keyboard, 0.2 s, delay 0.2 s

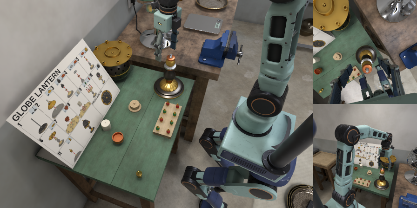R 39 583 734, -1 100 0, 63 0 78, 92. Camera 799, 0 79 61, 100 0 0

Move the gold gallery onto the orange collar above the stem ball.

> a44 f3 w14 i1 j1
